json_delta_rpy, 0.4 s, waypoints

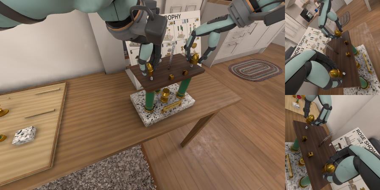R 621 -163 206, -4 4 -100, 56 83 1, 18, tips 12 23 105, 20 54 106, 5 52 105. L 554 -18 212, 1 -1 -100, -83 55 -1, 18, tips 13 -23 104, 20 -53 105, 5 -54 105. Base. Head 0 21. Camera 319 -2 369, 67 0 -74, 0 -100 0

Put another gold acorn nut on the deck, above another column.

{"right": {"position": {"x": 0.3, "y": 0.7, "z": 0.2}, "rotation": {"roll": -0.1, "pitch": 0.0, "yaw": 0.0}, "grip": 0.03, "thumb": {"thumb_x": 1.2, "thumb_y": 12.9, "thumb_z": -3.3}, "index": {"index_x": -1.0, "index_y": -9.0, "index_z": -3.0}, "middle": {"middle_x": 0.0, "middle_y": -4.0, "middle_z": -2.0}}, "left": {"position": {"x": 0.3, "y": -9.0, "z": -5.7}, "rotation": {"roll": -0.4, "pitch": -0.2, "yaw": -0.1}, "grip": 0.04, "thumb": {"thumb_x": 1.0, "thumb_y": -9.1, "thumb_z": -2.0}, "index": {"index_x": -1.0, "index_y": 4.0, "index_z": -1.0}, "middle": {"middle_x": 0.0, "middle_y": 6.0, "middle_z": -2.0}}, "base": {"forward": 0.0, "left": -0.2, "turn_left": 0.0}}
